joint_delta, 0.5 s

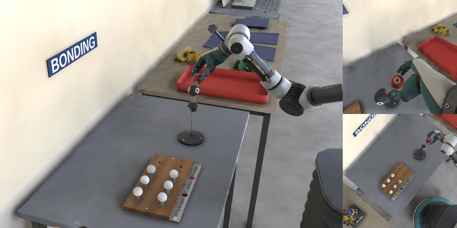R joints 42 41 98 32 -97 75, 578 -451 248, 38 44 -81, 51 -84 -22, 52, tips 15 12 124, 24 79 126, 6 80 125, -10 42 58, -22 41 52. Torso joints 307. Base. Camera 431 910 823, 16 -86 -48, -98 -19 2

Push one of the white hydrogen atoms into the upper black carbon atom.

R530529504559486483491t500506500i500497500m500497500r500498508l501498508 B500500500
